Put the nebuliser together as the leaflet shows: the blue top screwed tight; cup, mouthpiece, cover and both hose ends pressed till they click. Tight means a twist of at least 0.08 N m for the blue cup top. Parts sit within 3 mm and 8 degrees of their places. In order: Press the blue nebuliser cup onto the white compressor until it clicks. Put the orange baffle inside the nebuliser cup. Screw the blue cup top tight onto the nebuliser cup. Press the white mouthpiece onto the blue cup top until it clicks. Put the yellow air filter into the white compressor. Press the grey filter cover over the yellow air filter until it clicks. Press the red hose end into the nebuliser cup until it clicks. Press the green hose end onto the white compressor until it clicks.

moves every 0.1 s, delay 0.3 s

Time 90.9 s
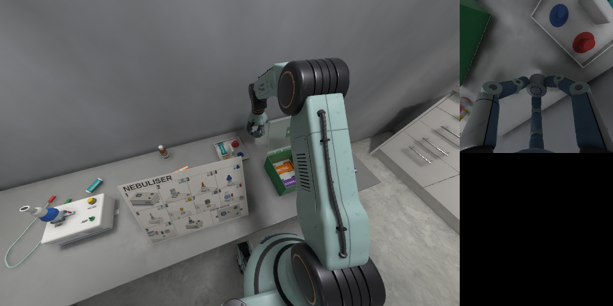C555 R534657391507600499448504586030t500478646i520512646m480512646e541547320

R486493500
R495498500
R500500500500500501500m512491494
hold
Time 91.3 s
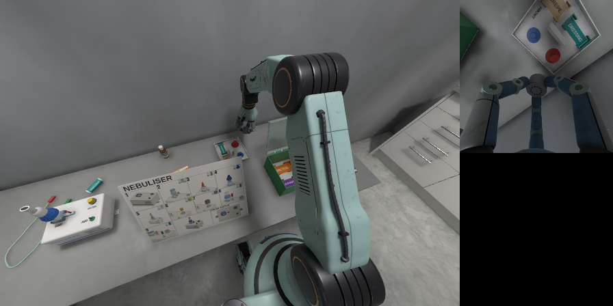C555 R520650390501600500443500582030t500478646i520512646m480512646e537543317

hold
hold
B500502500
B499504500
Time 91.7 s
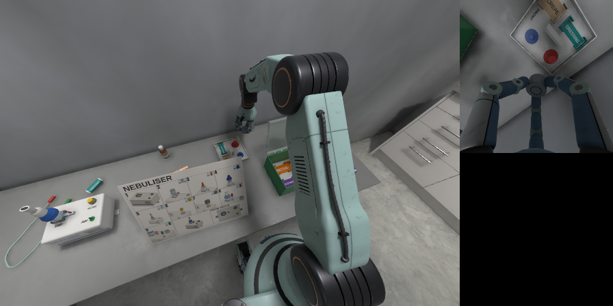C555 R520650390500600500443500582030t500478646i520512646m480511646e536543317

B499507500
B499509500
B498512500
B498515500
B498517500
